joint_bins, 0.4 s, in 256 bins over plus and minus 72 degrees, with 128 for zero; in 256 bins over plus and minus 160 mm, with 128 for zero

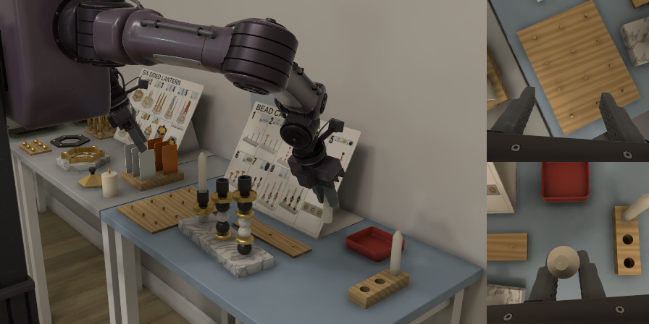R joints 86 77 -112 109 -39 -21 110, 505 -350 196, 47 2 -88, 6 -100 0, 20. L joints 74 85 -105 130 -38 -23 90, 393 246 198, 38 -23 -90, -51 -86 0, 70. Torso joints 919. Base. Camera -393 -1138 709, 60 72 -34, 77 -64 0

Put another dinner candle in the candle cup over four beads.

136 121 129 148 114 120 141 33 128 128 128 128 128 128 128 163 128 128 128 128
